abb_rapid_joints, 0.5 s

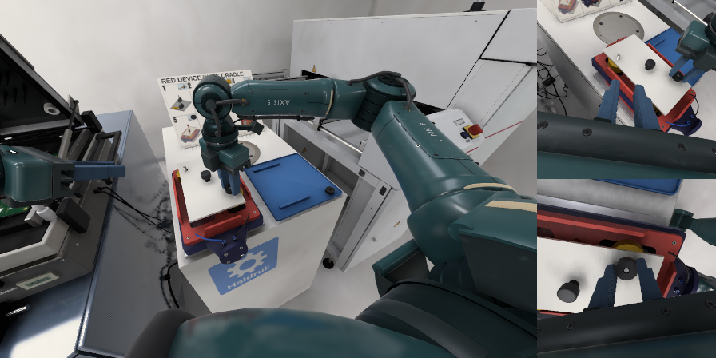R joints 101 32 -91 102 -80 92 137, 440 -101 124, 0 0 -100, -92 -39 0, 28. L joints 97 62 -82 125 -95 45 20, 468 102 227, 53 -65 -55, -77 -64 1, 20. Torso joints 379. Base. Head -27 40. Camera 105 -38 426, 68 -34 -65, -45 -89 0
T_ROB_R: MoveAbsJ [101.1,32.0,-91.4,101.9,-79.8,92.4,137.3], vmax, fine, tool0;
T_ROB_R: g_MoveTo 28.2;
T_ROB_L: MoveAbsJ [97.0,61.8,-81.7,124.9,-95.1,45.1,19.8], vmax, fine, tool0;
T_ROB_L: g_MoveTo 19.8;
Set_torso [379.0];
Set_base [0.0,0.0,0.0];
Set_head [-26.8,40.4];

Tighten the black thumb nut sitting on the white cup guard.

T_ROB_R: MoveAbsJ [101.3,32.0,-91.5,101.9,-79.7,92.6,138.7], vmax, fine, tool0;
T_ROB_R: g_MoveTo 40.2;
